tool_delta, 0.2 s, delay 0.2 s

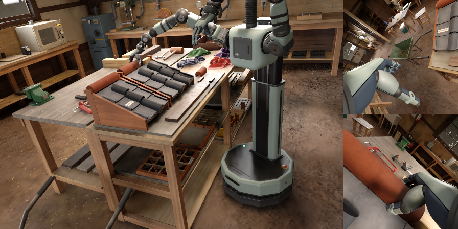R -328 488 1834, -8 98 -17, -91 0 41, 54, tips 12 5 105, 17 72 105, 3 72 105, -11 71 102. L 106 256 1225, 0 100 0, 83 0 56, 81, tips 13 10 103, 18 -89 104, 3 -89 105, -11 -90 102. Base. Camera 1516, -6 44 89, 99 14 0

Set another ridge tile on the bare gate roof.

R500500500500500500519t501492499i500510500m500511500r500511500 L500500500 B500500500
